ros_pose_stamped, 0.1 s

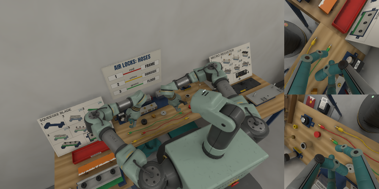R 471 -184 107, -3 -43 -90, 5 90 -43, 28, tips 0 28 102, 17 9 147, -17 9 147. L 483 198 130, 2 41 -91, 41 82 39, 29, tips 0 -29 103, 17 -9 147, -17 -9 147. Base. Camera -98 246 986, 67 -19 -72, -39 -92 -11
right_pose: {position: {x: 0.4714, y: -0.1841, z: 0.1072}, orientation: {x: -0.026, y: -0.975, z: 0.220, w: 0.008}}
right_gripper: {position: 0.0283}
right_thumb: {thumb_x: 0.0000, thumb_y: 0.0279, thumb_z: 0.1021}
right_index: {index_x: 0.0168, index_y: 0.0095, index_z: 0.1468}
right_middle: {middle_x: -0.0168, middle_y: 0.0095, middle_z: 0.1468}
left_pose: {position: {x: 0.4833, y: 0.1976, z: 0.1301}, orientation: {x: -0.209, y: -0.954, z: -0.210, w: 0.033}}
left_gripper: {position: 0.0285}
left_thumb: {thumb_x: 0.0000, thumb_y: -0.0287, thumb_z: 0.1027}
left_index: {index_x: 0.0165, index_y: -0.0094, index_z: 0.1466}
left_middle: {middle_x: -0.0165, middle_y: -0.0094, middle_z: 0.1466}
base: {forward: 0.0000, left: 0.0000, turn_left: 0.000}

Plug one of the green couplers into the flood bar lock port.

right_pose: {position: {x: 0.4720, y: -0.1862, z: 0.0659}, orientation: {x: -0.026, y: -0.972, z: 0.235, w: 0.006}}
right_gripper: {position: 0.0282}
right_thumb: {thumb_x: 0.0000, thumb_y: 0.0278, thumb_z: 0.1016}
right_index: {index_x: 0.0166, index_y: 0.0096, index_z: 0.1469}
right_middle: {middle_x: -0.0166, middle_y: 0.0096, middle_z: 0.1469}
left_pose: {position: {x: 0.4886, y: 0.1905, z: 0.0759}, orientation: {x: -0.079, y: -0.969, z: -0.232, w: 0.013}}
left_gripper: {position: 0.0282}
left_thumb: {thumb_x: 0.0000, thumb_y: -0.0287, thumb_z: 0.1031}
left_index: {index_x: 0.0165, index_y: -0.0092, index_z: 0.1467}
left_middle: {middle_x: -0.0165, middle_y: -0.0092, middle_z: 0.1467}
base: {forward: -0.0001, left: -0.0001, turn_left: 0.000}
